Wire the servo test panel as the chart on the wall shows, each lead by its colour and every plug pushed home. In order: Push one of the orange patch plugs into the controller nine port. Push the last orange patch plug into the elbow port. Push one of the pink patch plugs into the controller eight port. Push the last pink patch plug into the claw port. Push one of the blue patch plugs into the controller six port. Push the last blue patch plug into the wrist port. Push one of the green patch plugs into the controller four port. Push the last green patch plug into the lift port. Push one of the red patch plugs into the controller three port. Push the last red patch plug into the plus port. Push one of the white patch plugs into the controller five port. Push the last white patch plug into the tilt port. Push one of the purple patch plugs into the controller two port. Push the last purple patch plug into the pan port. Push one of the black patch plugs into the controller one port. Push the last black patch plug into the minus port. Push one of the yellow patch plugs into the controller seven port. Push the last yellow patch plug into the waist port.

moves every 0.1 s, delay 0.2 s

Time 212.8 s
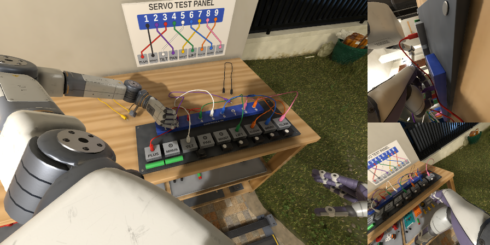C551 R587606281423553535549515586096t515488623i521606624m504606625r487607622l472604602e616586161 L493621354589542519477505597000t515464605i518443608m507455563r490457556l478458551e396555326 E540550

L499508502
L499505501
L499502500
L500501500
hold
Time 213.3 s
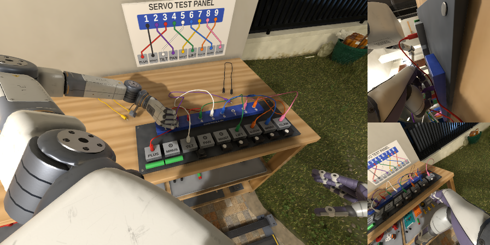C551 R587606281423553535549515586096t515488623i521606624m504606625r487607622l472604602e616586161 L493621353589542519477505597000t515464605i518443608m507455563r490457556l478458551e396554325 E540550

hold
L499499501
L499495501t503484491i503516490
L499492500
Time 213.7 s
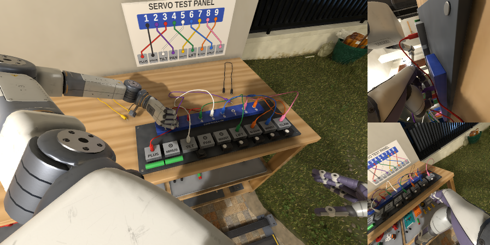C551 R587606281423553535549515586096t515488623i521606624m504606625r487607622l472604602e616586160 L493620353589542519477505597000t516464606i519443608m507455563r490457556l478458551e396554325 E540550

L500489500t502485491i503515490
L500487500
L499489500t502486492
L495495502t501490495i502511494
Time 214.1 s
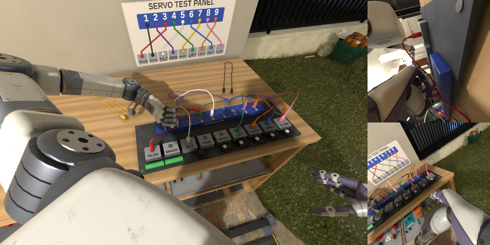C551 R587606281423553535549515586096t515488623i521606624m504606625r487607622l472604602e616586160 L493616353589542519477505597000t517464606i519443608m507455563r490457556l478458551e395552324 E540550

L491499505t501494497i501507496m500499499r500500499
L490501505
L491500504
L494500502
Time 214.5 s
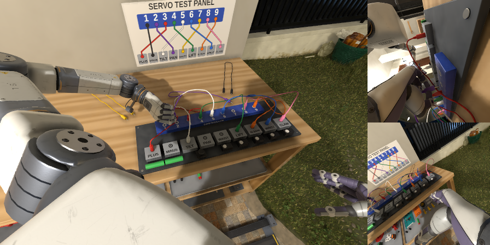C551 R587606281423553535549515586096t515488623i521606624m504606625r487607622l472604602e616586160 L490615354589542519477505597001t517465606i518443608m507454562r490457556l478458551e394551322 E540550

L497500501
L499500501
hold
hold
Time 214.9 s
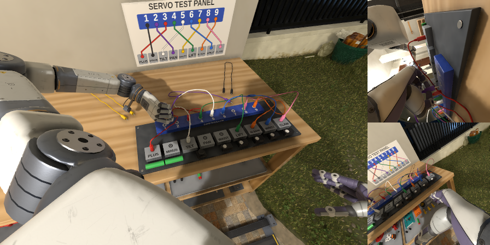C551 R587606281423553535549515586096t515488623i521606624m504606625r487607622l472604602e616586160 L488615355589542519477505597002t517465606i518443608m507454562r490457555l478458551e394550322 E540550

hold
L501503499
L503505498
L505504498
L507502497
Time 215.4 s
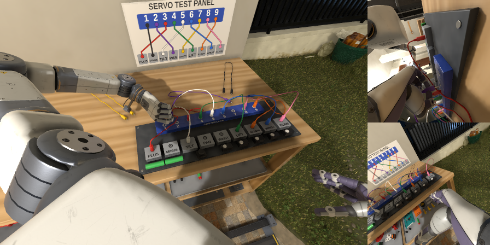C551 R587606281423553535549515586096t515488623i521606624m504606625r487607622l472604602e616586160 L489616355589542519477505597002t517465606i518443608m507454562r490457555l478458551e394551323 E540550

L507501497
L507501497
L506500497
L505500498
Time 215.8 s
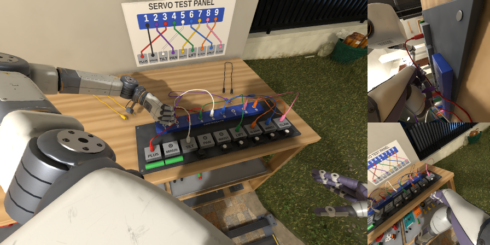C551 R587606281423553535549515586096t515488623i521606624m504606625r487607622l472604602e616586160 L492617354589542519477505597002t517465606i518443608m507454562r490457555l478458551e394552323 E540550

L504500499
L502500499
hold
hold
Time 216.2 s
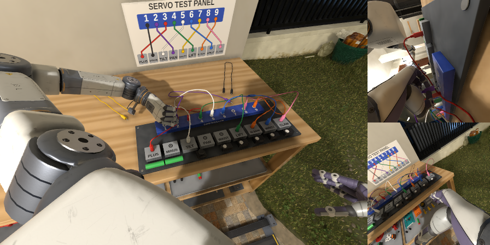C551 R587606281423553535549515586096t515488623i521606624m504606625r487607622l472604602e616586160 L493617353589542519477505597002t517465606i518443608m507454562r490457555l478458551e395553324 E540550

L500500500
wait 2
L500501500
L500502499
L500503499
L500504499
L500504500
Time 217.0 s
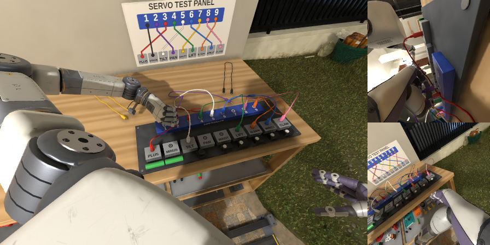C551 R587606281423553535549515586096t515488623i521606624m504606625r487607622l472604602e616586160 L493617353589542519477505597002t517465606i518443608m507454562r490457555l478458551e395553324 E540550

L499503500
Li502508496m500501501
Lt502491496i502509495
Lt502490495i502510494
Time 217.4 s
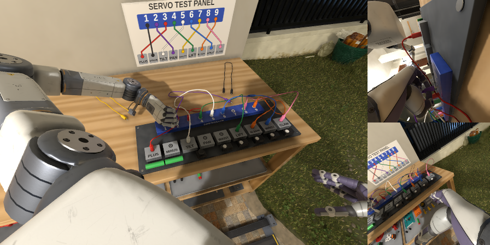C551 R587606281423553535549515586096t515488623i521606624m504606625r487607622l472604602e616586160 L493618353589542519477505597001t516465606i519443608m507455562r490457555l478458551e395553324 E540550

Lt503488494i502512493
L500502501t503485492i503514491
L500504501t504482490i504517489
L499505501
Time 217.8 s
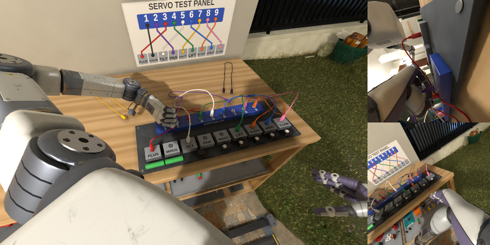C551 R587606281423553535549515586096t515488623i521606624m504606625r487607622l472604602e616586160 L493618353589542519477505597001t516465606i518443608m507455563r490457555l478458551e395553324 E540550

L499507501
L500507502
L499508502
L499508502
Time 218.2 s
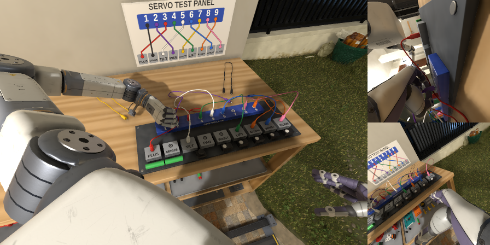C551 R587606281423553535549515586096t515488623i521606624m504606625r487607622l472604602e616586160 L493620353589542519477505597000t516465606i518443608m507455563r490457555l478458551e395554325 E540550

L499509502
L499510502
L499508502
L499507502
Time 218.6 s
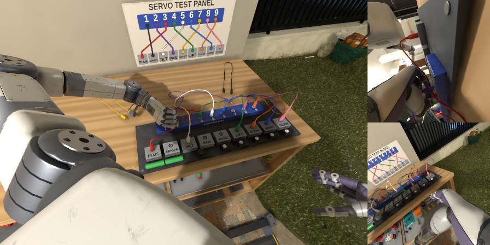C551 R587606281423553535549515586096t515488623i521606624m504606625r487607622l472604602e616586161 L493621353589542519477505597000t516464606i518443608m507455563r490457555l478458551e396555325 E540550

hold
hold
L499504501
L499501500
L499500500
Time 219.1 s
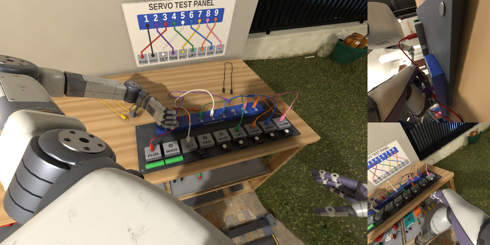C551 R587606281423553535549515586096t515488623i521606624m504606625r487607622l472604602e616586161 L493621353589542519477505597000t515464606i518443608m507455563r490457555l478458551e396555325 E540550

hold
hold
Lr500500501
Lt503487493i503512492m500500502r500501502l500501501
Lt502498498i501501497m500501507r500501504l501502506
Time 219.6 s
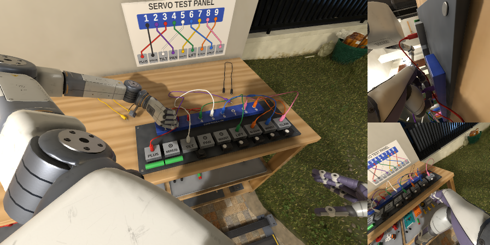C551 R587606281423553535549515586096t515488623i521606624m504606625r487607622l472604602e616586160 L493621353589542519477505597000t516465606i518443608m507455563r490457556l478459551e396554325 E540550

Lt501505502i499493500r500502508l501502505
Lt501507502i499492500m499500505r500501505
Lt501507503i499492501l500500502
Lt501503499i500497500m500500502r500500502l500500502
Lm500500502
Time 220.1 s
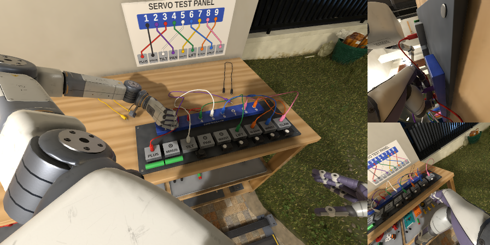C551 R587606281423553535549515586096t515488623i521606624m504606625r487607622l472604602e616586160 L493621353589542519477505597011t517471608i518435608m506456570r490459563l479461556e396554325 E540550

Li500501500m500500504r500500502l500500502
L496498499t500499500m500500503r500500502
L492494498
L493486498499499500500r500501501
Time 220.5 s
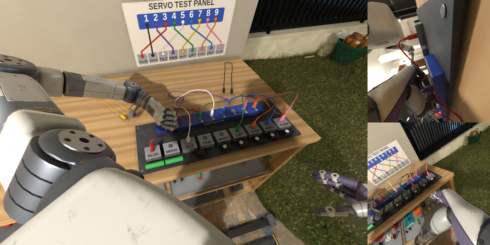C551 R587606281423553535549515586096t515488623i521606624m504606625r487607622l472604602e616586160 L492621353589542519477505597011t518471606i518435608m506456574r490459565l478461559e395554324 E540550

L497479499497498501500l501500501
L500479500492492502500
L501483501487485503500e490489488
L501484501483481504500e489487485
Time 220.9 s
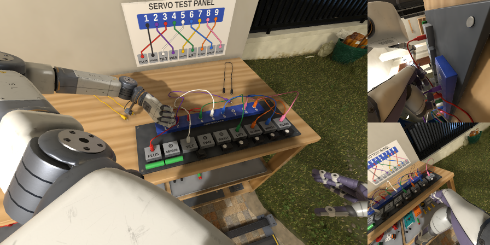C551 R587606281423553535549515586096t515488623i521606624m504606625r487607622l472604602e616586160 L491614352587545521471510595010t518471607i518435608m506456574r490460566l479461560e393549321 E540550

L500482502482479505500e491484485
L499483502480478506500
L500482504480478505500
L500482506481478505500
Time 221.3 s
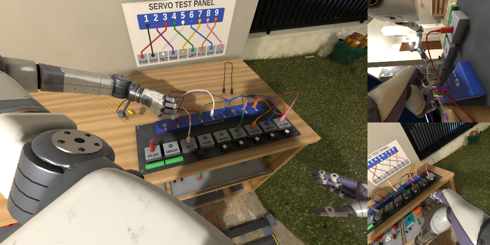C551 R587605281423553535549515586096t515488623i521606624m504606625r487607622l472604602e616586160 L490607354575558532444530577010t518471607i518435608m506456574r490460566l479461560e389542315 E540550

L500484507481478505500
L499486509481479505500
L499486512481479505500
L499488514481478505500
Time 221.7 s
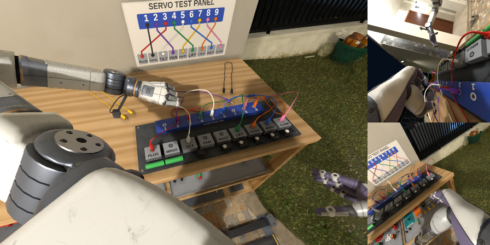C551 R587605281423553535549515586096t515488623i521606624m504606625r487607622l472604602e616586160 L489601357559572535422543545010t518471607i518435608m506456574r490460566l479461560e387535310 E540550

L499491516480477505500
L499494517480478505500
L499496518481478505500
L499497518481478506500
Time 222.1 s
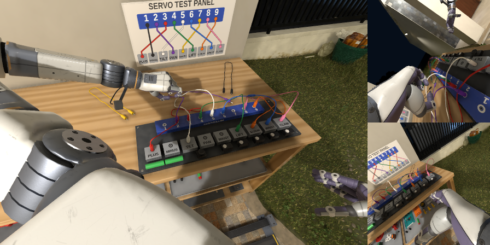C551 R587605281423553535549515586096t515488623i521606624m504606625r487607622l472604602e616586160 L488598363543585529410544505010t518471607i518435608m506456574r490460566l479461560e390527309 E540550

L498499518481478506500
L498500518481478505500
L498501519480478505500
L498502519480478505500
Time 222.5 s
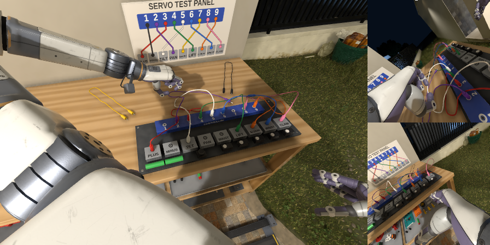C551 R587605281423553535549515586096t515488623i521606624m504606625r487607622l472604602e616586160 L487597370529594514412533465010t518471607i518435608m506456574r490460566l479461560e398514314 E540550

L498503518481478506500
L498505516482479506500
L499507514484481505500
L499510510488486503500
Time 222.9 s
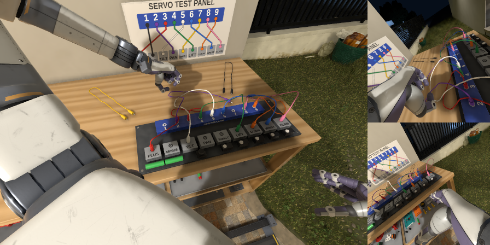C551 R587605281423553535549515586096t515488623i521606624m504606625r487607622l472604602e616586160 L485599377520598492429509430010t518471607i518435608m506456574r490460566l479461560e417500320 E540550

L499512506493492502500
L499509503497496501500
hold
L500500500500500500500
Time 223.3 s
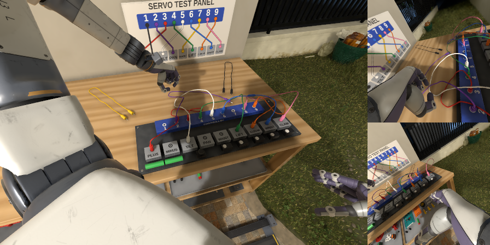C551 R587605281423553535549515586096t515488623i521606624m504606625r487607622l472604602e616586160 L485603379519597485437500422010t518471607i518435608m506456574r490460566l479461560e427497324 E540550

hold
hold
B501499500
B506495500
